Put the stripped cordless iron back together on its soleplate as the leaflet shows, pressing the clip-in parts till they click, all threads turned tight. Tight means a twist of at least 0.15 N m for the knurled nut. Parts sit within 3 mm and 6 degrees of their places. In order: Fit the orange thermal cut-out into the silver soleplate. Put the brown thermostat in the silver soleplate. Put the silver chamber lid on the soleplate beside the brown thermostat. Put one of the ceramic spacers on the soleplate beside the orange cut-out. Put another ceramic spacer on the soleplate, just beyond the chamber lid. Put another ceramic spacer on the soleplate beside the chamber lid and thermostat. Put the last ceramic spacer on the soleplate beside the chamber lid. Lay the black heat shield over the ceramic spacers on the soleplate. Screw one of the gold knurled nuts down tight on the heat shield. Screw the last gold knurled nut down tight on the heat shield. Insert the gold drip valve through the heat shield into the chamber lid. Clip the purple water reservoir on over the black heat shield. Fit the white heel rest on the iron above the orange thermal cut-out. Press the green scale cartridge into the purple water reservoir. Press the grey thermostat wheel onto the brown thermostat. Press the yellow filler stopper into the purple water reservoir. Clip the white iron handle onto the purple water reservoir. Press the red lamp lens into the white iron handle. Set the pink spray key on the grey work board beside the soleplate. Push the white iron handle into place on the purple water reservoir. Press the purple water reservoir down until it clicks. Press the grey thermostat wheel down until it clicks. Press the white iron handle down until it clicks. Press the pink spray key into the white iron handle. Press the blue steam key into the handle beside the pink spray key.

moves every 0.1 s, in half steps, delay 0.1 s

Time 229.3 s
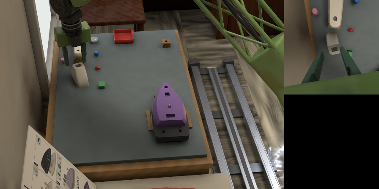C541 R443746572499600500593501536049e525619519

R515526505501494497500
R510538504
R503538501
R498536501
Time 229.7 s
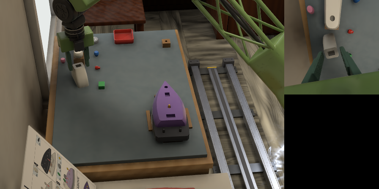C541 R445754572500600500593500538049e523622521

R500528500
R502514499
R500504500
hold
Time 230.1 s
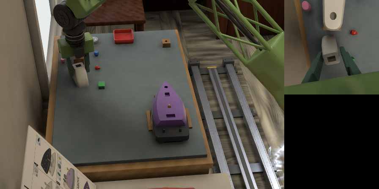C541 R446757572500600500593500538049e522624521

R500500500500500500480
hold
hold
hold
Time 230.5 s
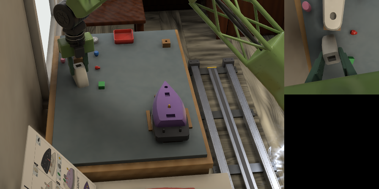C541 R446757572500600500593500538039e522624521

hold
hold
hold
hold
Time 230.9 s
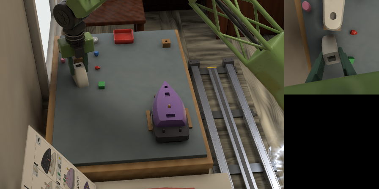C541 R446757572500600500593499538038e522624521

R502474499500498500500
R507446495500496500500
R520426481500490500500
R533424466500482500500
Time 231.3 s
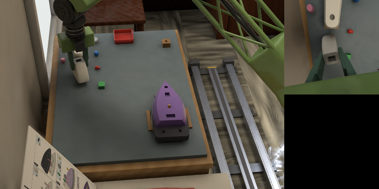C541 R448747570500600500591500542038e526617518

R548430454500474500500
R559446445499468498500
R565462438499466498500
R568470434499466498500
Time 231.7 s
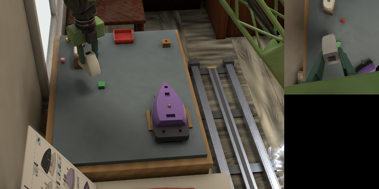C541 R460735559500600501579499561038e538602508

R570478434497466499500
R571486433497464499500
R571490433500464500500
R571492433500466500500
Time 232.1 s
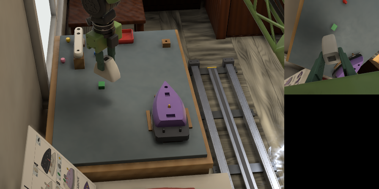C541 R475731544500600501559500581038e549590499

R571496433499466498500
R571498433499466498500
R571500431499466498500
R573502432500466500500
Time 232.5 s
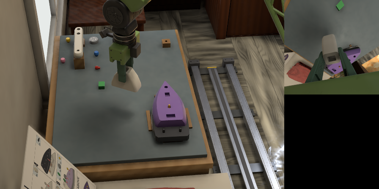C541 R491731528500600501536499593038e559582490

R571502433500466500500
R571504433497466499500
R571506433497466499500
R571510433499466498500
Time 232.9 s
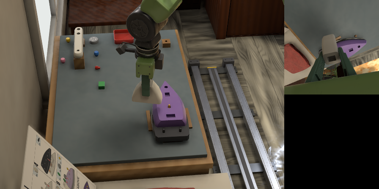C541 R507732513500600500510500599038e568575482

R570514434499472498500
R564520440500482500500
R546524459500490500500
R525526476
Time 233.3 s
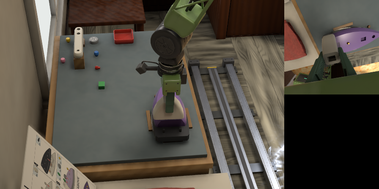C541 R521736500500600501494499600038e572572476

R509522490
R503512497
R500506500
hold
